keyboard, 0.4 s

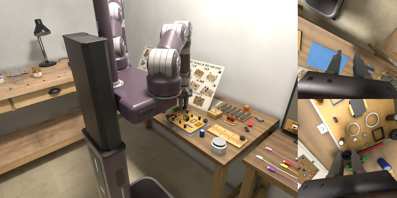R 184 631 1064, 0 100 1, -93 0 -37, 24. L -188 521 1267, 0 100 -1, -82 1 58, 33. Base. Camera 678, -2 47 88, 100 5 0

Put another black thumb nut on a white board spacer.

R> a4 x23
